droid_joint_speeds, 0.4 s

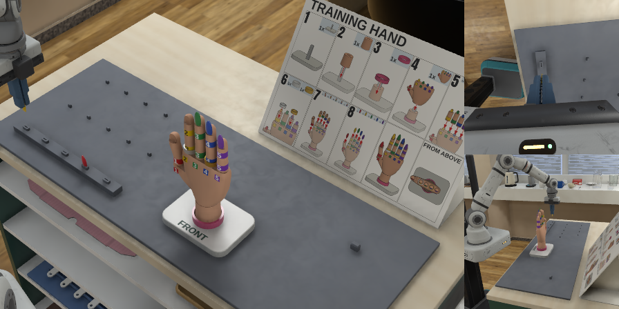R joints -58 30 93 0 56 135, 356 480 984, 0 0 -100, 98 22 0, 2. Torso joints 486. Camera -10 -684 1906, 44 58 -68, 79 -61 0

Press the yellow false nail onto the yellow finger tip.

[0.29, -0.39, 0.25, 0.00, 0.14, -0.29, 1.00, 0.000]
